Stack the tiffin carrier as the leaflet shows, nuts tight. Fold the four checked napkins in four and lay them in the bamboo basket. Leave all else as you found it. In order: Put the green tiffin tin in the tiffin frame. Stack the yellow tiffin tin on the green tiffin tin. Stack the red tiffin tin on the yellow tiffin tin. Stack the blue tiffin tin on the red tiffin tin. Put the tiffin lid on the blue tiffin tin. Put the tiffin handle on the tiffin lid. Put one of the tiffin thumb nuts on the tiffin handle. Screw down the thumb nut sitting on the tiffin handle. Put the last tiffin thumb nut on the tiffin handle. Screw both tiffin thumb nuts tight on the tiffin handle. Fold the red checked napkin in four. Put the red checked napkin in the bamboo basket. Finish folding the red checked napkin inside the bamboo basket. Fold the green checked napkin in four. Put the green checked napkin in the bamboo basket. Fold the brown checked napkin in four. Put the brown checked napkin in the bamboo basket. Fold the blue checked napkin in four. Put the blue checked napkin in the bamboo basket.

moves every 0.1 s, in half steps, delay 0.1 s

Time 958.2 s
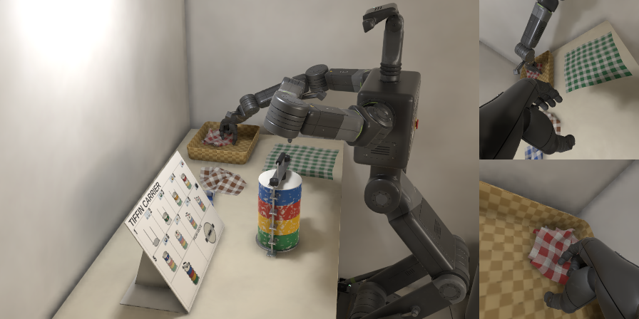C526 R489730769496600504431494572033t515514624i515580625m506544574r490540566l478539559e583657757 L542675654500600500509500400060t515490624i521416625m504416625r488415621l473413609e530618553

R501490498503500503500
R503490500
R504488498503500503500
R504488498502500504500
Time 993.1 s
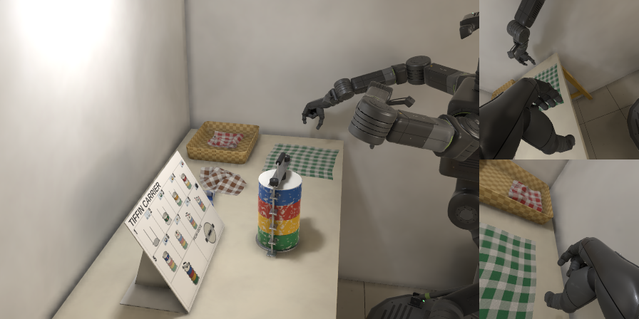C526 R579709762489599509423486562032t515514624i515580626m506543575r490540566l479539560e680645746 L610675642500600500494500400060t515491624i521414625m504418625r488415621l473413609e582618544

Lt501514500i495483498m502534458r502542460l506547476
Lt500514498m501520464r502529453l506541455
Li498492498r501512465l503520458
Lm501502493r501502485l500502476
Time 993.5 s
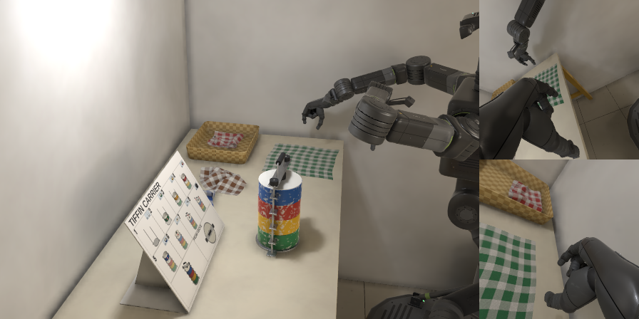C526 R579709762489599509423486562032t515514624i515580626m506543575r490540566l479539560e680645746 L610675642500600500494500400068t515509624i516396624m505456582r490459577l479463577e582618544

Lm501500494l500498492
Lr500500498l500499497
Rt500499500i500501500 L500498500t500498501i499508502r500500496l500500497
R500498497500498500500 L495502509500494500500t500493501i499513502r500500497
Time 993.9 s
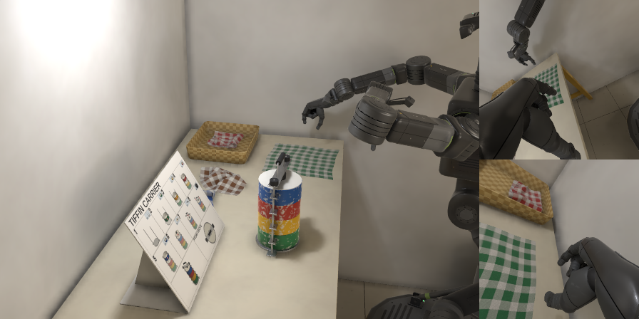C526 R579709762489599509423486562032t515514624i515580626m506543575r490540566l479539560e680645746 L610675642500600500494500400072t515512623i516394624m506456575r490459569l479461562e582618544

R500500497498494499500 L488506521500484500500t500489501i499516501
R497504497497490497500 L477512538500474500500t500486501i500512500
R495506496497490497500 L468516549501468498500i500511500
R494506495497488497500 L464520553501464498500i500505500
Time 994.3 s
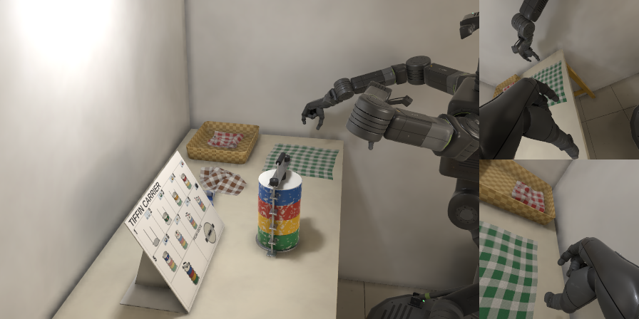C526 R578710762490599507420488559033t515513624i515580626m506543575r490540566l479539560e679646746 L606677647501600500506500400050t515499626i515412625m507456574r490460566l478461560e580617551

R495506496497486497500 L464522553501462498500t500497498i500505500
R495506496497486497500 L464524553500462500500t500493499i500504500e487494567
R497506495497488497500 L463526552502462501500t500499500i500503500l501500499e490498569
R497506495497488497500 L463528552502462501500t500495500i501508499m500500498r500500498l501499498e490504566
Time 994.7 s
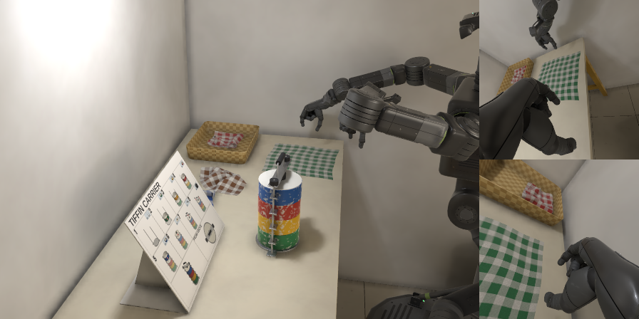C526 R577712761491600504415490552033t515513624i515580626m506543575r490540566l479539560e678646745 L599681658502600500531500405040t515492624i515419625m507456574r490460566l478461560e577616563

R497508495495486496500 L460530552503462500500i500501500m500501500r500500499l501500500e491512568
R495508496497486497500 L460532552501462498500r500500501
R495506496497486497500 L458532551500462500500t500501500m500500501r500500501l500500501
R497506497498488499500 L461534551500462500500t500497500
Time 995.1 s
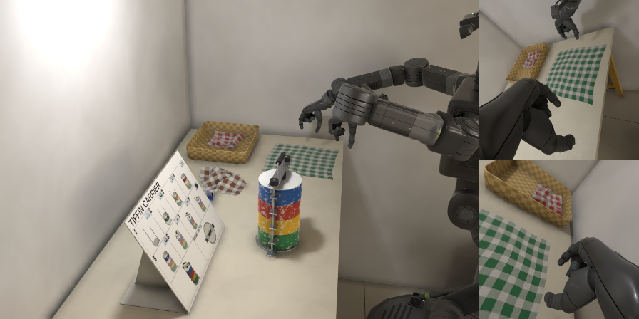C526 R576714760493600501410493544033t515513624i515580626m506543575r490540566l479539560e677648745 L591688669502600501554500416035t515489624i515421625m507457574r490460566l479461560e576619577

R498506496498488499500 L460534552502462501500
R498508496498488499500 L459534550503464500500t500497500
R497508495497486497500 L457536550501464498500e506526569
R497508495497486497500 L457538550501466498500e508524566
